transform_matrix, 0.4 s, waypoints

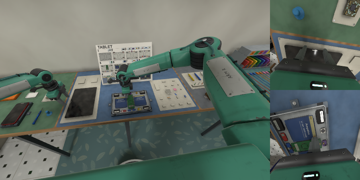R 583 -14 20, 0 0 -100, 100 0 0, 0. L 599 391 32, 0 -8 -100, 100 -1 0, 60. Base. Camera 130 -10 574, 67 -10 -74, -14 -99 0
right matrix: 0.005 1.000 0.002 0.583 1.000 -0.005 -0.003 -0.014 -0.003 0.002 -1.000 0.020; gripper: 0.000
left matrix: 0.007 1.000 0.001 0.599 0.996 -0.007 -0.084 0.391 -0.084 0.002 -0.996 0.032; gripper: 0.060
base: 0.000 0.000 0.000

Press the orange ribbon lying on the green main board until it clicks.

right matrix: 0.004 1.000 0.001 0.583 1.000 -0.004 -0.004 -0.014 -0.004 0.001 -1.000 0.023
left matrix: 0.007 1.000 0.001 0.599 0.996 -0.007 -0.084 0.392 -0.084 0.001 -0.997 0.032
